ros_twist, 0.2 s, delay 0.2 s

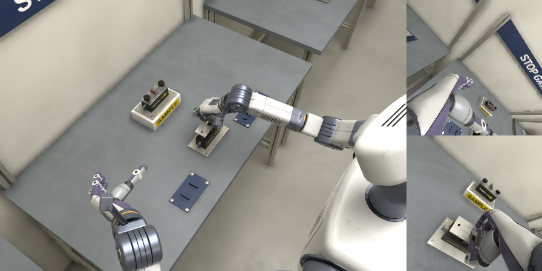R 604 -275 87, 0 0 -100, 100 0 0, 24, tips 17 20 107, 16 74 108, 7 45 63, -10 43 56, -22 42 51. L 554 181 443, 40 -88 -25, -79 -47 39, 96, tips 15 12 123, 21 -106 124, 4 -106 125, -13 -107 122, -28 -104 102. Camera 168 422 1175, 32 -48 -82, -84 -55 0

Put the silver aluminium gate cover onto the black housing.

right_twist: {linear: {x: 0.000, y: 0.003, z: -0.009}, angular: {x: 0.19, y: 0.23, z: 0.02}}
right_gripper: {position: 0.009}
right_thumb: {thumb_x: 0.000, thumb_y: 0.000, thumb_z: 0.000}
right_index: {index_x: 0.000, index_y: 0.000, index_z: 0.000}
right_middle: {middle_x: 0.000, middle_y: 0.000, middle_z: 0.000}
right_ring: {ring_x: 0.000, ring_y: 0.000, ring_z: 0.000}
right_little: {little_x: 0.000, little_y: 0.000, little_z: 0.000}
left_twist: {linear: {x: 0.000, y: 0.000, z: 0.000}, angular: {x: 0.00, y: 0.00, z: 0.00}}
left_gripper: {position: 0.096}
left_thumb: {thumb_x: 0.000, thumb_y: 0.000, thumb_z: 0.000}
left_index: {index_x: 0.000, index_y: 0.000, index_z: 0.000}
left_middle: {middle_x: 0.000, middle_y: 0.000, middle_z: 0.000}
left_ring: {ring_x: 0.000, ring_y: 0.000, ring_z: 0.000}
left_little: {little_x: 0.000, little_y: 0.000, little_z: 0.000}
